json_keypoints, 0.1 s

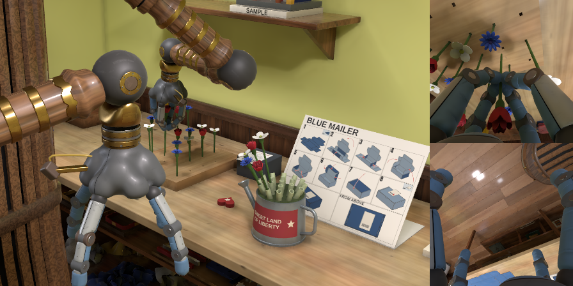R 497 -232 327, 0 0 -100, 0 100 0, 195, tips 0 -110 179, 109 0 179, 0 109 179, -109 0 179. L -75 735 170, -18 12 -98, 20 -97 -15, 1, tips 0 11 177, 12 0 177, 0 -10 176, -8 0 177. Camera 1037 -911 816, -46 82 -34, 87 49 2
{"right": {"points": [497.0, -232.2, 447.1, 496.8, -340.1, 327.3, 496.8, -124.7, 326.9], "thumb": [0.0, -109.6, 178.9], "index": [109.4, 0.0, 179.0], "middle": [0.0, 109.4, 179.0], "ring": [-109.4, 0.0, 179.0]}, "left": {"points": [-53.5, 720.8, 287.4, -72.6, 724.6, 168.5, -76.9, 745.2, 171.8], "thumb": [0.0, 10.8, 176.8], "index": [11.8, 0.1, 177.0], "middle": [0.3, -10.2, 176.3], "ring": [-7.9, -0.4, 177.5]}}

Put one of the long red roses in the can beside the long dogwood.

{"right": {"points": [497.2, -232.2, 447.1, 496.9, -340.0, 327.2, 497.1, -124.6, 327.0]}, "left": {"points": [-54.4, 721.0, 290.9, -73.6, 725.2, 172.1, -77.7, 744.6, 175.1], "thumb": [0.0, 6.4, 174.2], "index": [3.1, -0.7, 172.1], "middle": [0.1, -2.7, 171.9], "ring": [2.3, -0.2, 171.7]}}
